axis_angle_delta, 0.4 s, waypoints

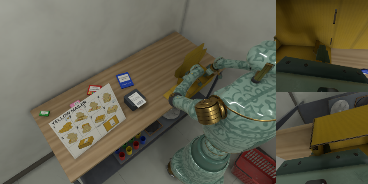R 489 -253 818, 33 7 -94, -22 97 0, 9. L 486 -41 853, 36 -3 -93, 1 100 -2, 0. Base. Camera -220 761 2057, 52 -28 -80, -46 -89 1

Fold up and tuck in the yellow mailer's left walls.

right position: 0.0 0.1 -0.6; rotation: 0.30 -0.95 0.01 0.8; gripper: 0.7
left position: 0.9 -0.2 0.2; rotation: -0.17 -0.73 -0.67 1.1; gripper: 0.2
base: 0.0 0.0 0.0
